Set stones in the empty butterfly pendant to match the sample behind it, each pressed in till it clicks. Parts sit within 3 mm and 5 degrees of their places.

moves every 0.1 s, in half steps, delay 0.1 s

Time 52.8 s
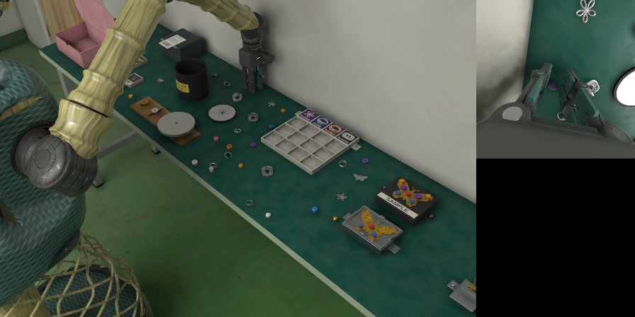C542 R502774655500600500424500435025e445641580

R500510500
R500510500
R500510500
R500500500
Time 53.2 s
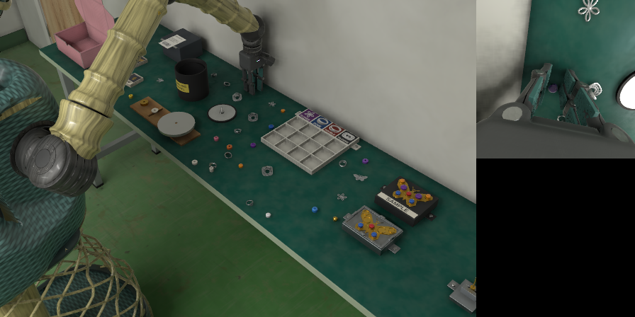C542 R503775655500600500424500435025e445642580

hold
hold
hold
hold
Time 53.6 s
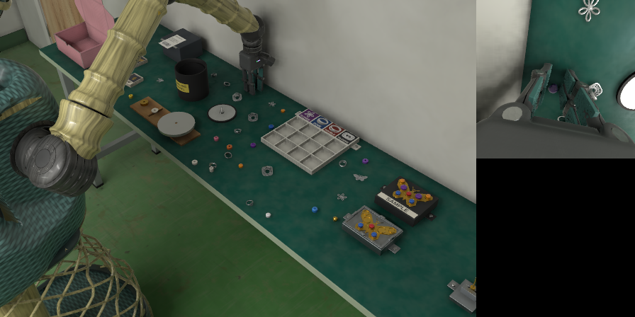C542 R503775655500600500424500435025e445642580

hold
R497498500
hold
R500494500
hold
R500498500499500498483
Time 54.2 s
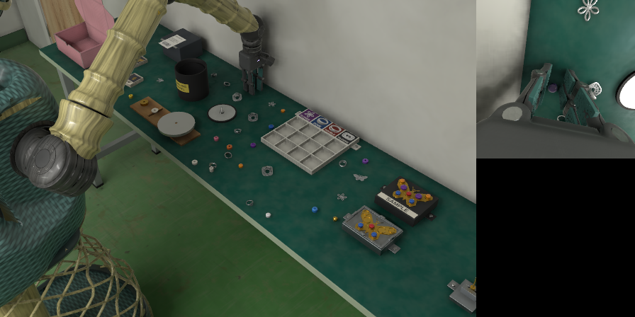C542 R503774655500600500424500435025e445641580

hold
hold
hold
hold
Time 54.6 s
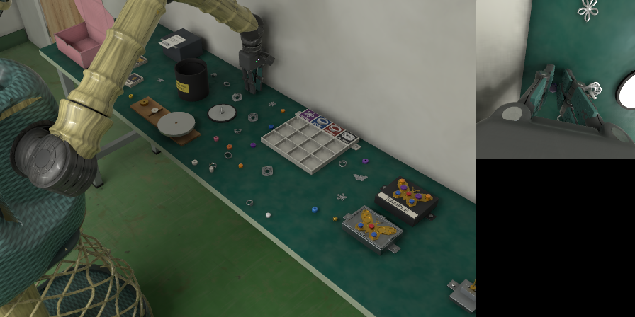C542 R502775655501600500424500435016e444642581

hold
R500486500
R500470497500498500500
R503456485500496500500
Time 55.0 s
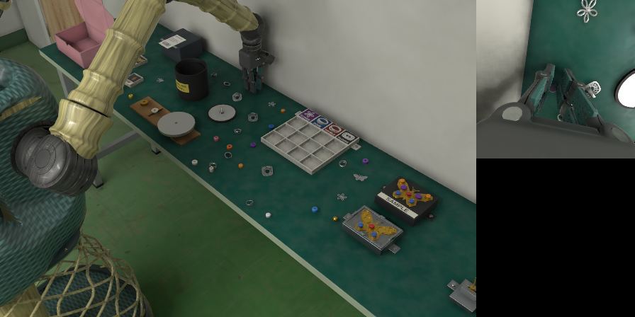C542 R503772655501600500425500434016e443640580

R508448468500492500500
R517454442500488503500
R524470419498484501500
R528484408500484500500
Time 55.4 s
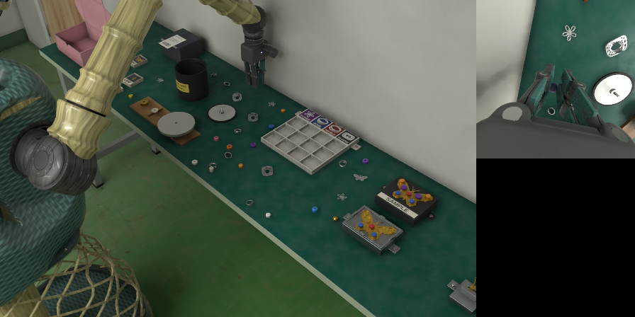C542 R507762640500600500432500427016e445630570

R528492405500484500500
R527496406498482501500e537470434
R528498405498482501500e537472434
R530498406500484500500e531474436
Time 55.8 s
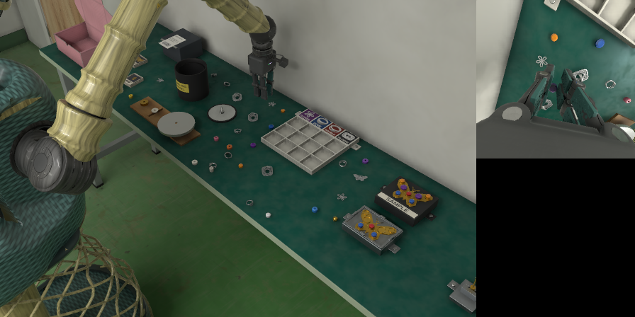C542 R512761621500600500441500419016e453622555

R528498408500484500500e530478435
R527498406497484500500e528480433
R530498406497484500500e528482433
R535496407500482500500
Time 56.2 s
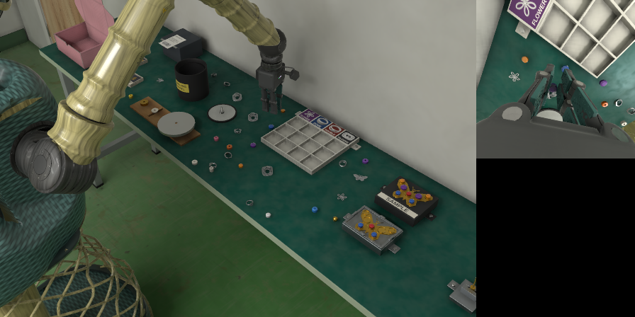C542 R518761600500600500452500412016e459618540

R537496409500482500500
R541498410497484500500
R543498414497484500500
R546498414500484500500
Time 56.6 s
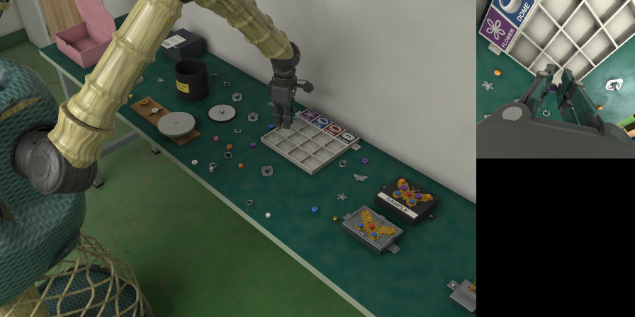C542 R528761578500600500465500406016e466616524

R549498414500484500500e535504425
R552498414500482500500e534506424
R553498416499482498500e529508428
R551496417499484498500
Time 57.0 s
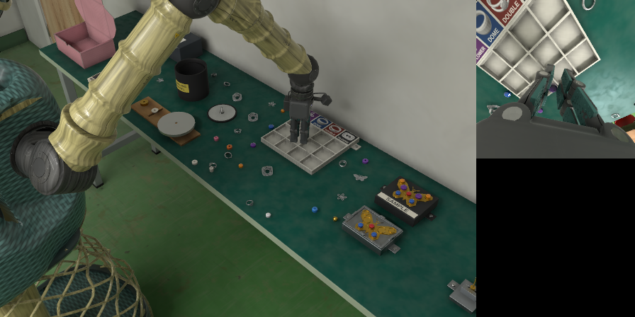C542 R538761561500600500477500403016e473617507

R550496416499484498500
R550498416500484500500
R550498416498484501500
R550496416497482500500e520518430
